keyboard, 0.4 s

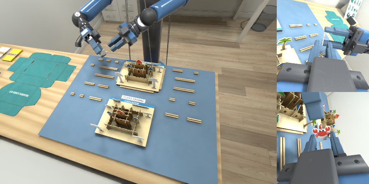R -233 428 509, 51 35 -78, -14 -87 -48, 38. L -171 411 526, -85 35 -39, -51 -35 78, 20. Base. Camera 1421, -8 85 52, 100 9 0

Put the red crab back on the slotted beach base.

R> x38 L> a4 f1 s1
